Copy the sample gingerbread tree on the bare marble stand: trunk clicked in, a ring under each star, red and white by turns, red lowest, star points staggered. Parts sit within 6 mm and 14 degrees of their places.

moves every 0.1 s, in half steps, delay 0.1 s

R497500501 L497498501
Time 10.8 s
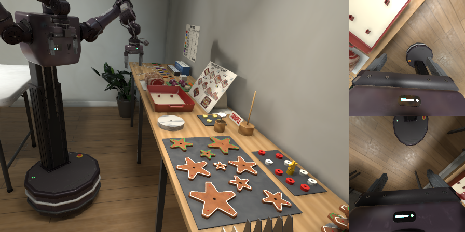C524 R364558545500600500557500582110e297475505 L443578601500600500443500418110e413491669

hold
R498498499500502500500
R498498499501506498500
R501498498502512497500
R502498497502516497500
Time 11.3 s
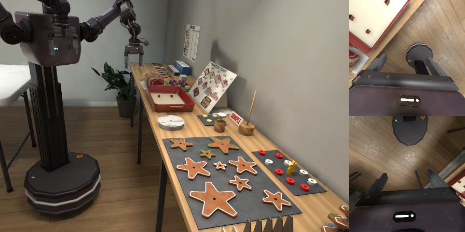C524 R365558545501600501561499579110e297475504 L443578601500600500443500418110e413491669

R502498497502520497500
R505496496502524497500
R508496496503528495500
R508496496503532495500
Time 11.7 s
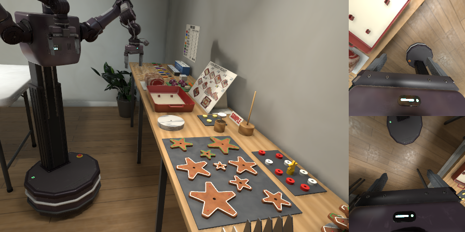C524 R367557544504600502574496567110e297477502 L443578601500600500443500418110e413491669

R509496494505536493500
R510494492506540495500e495508489
R513494492509544494500e494508491
R514494490509548494500
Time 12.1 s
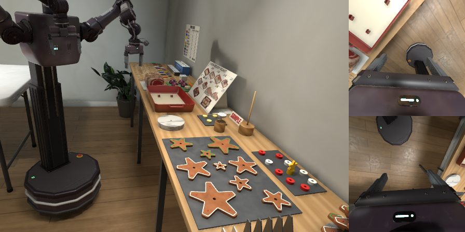C524 R370556542509599505591490541110e295479500 L443578601500600500443500418110e413491669

R513494487509552494500
R515494486509554494500
R516494487513558495500
R517494485515562493500e494516484
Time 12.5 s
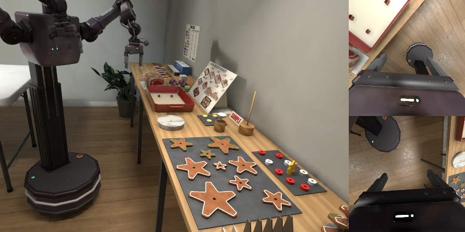C524 R374555539516598508599484499110e295482496 L443578601500600500443500418110e413491669

R517494482516564494500e491516484
R515492481518566495500e494518484
R516492477519570496500e495520482
R517494475521572498500e495520482
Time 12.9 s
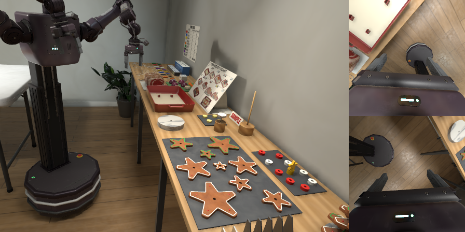C524 R378554535524596511585484449110e292486492 L442578601500600500443500418110e413491669

R517494475521574498500
R516494472524576497500
R515494471527578496500
R514496469528578498500
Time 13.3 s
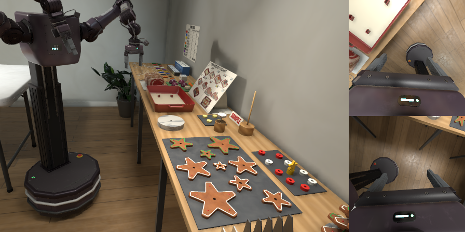C524 R382553528533594512542497409110e290492488 L443578601500600500443500418110e413491669

R515496467530578499500e490520486
R514498466530578499500e488518489
R512498465532580500500
R511498464533580501500
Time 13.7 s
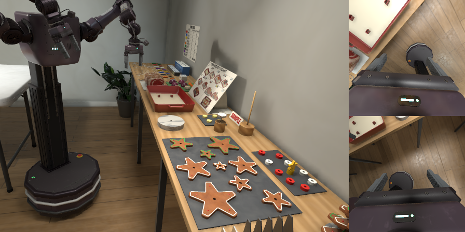C524 R385553520541591511483519403110e287497484 L442578601500600500443500418110e413491669

R509500462534580499500
R506502460534580499500
R505502457536578501500
R505502457537578499500e486520493
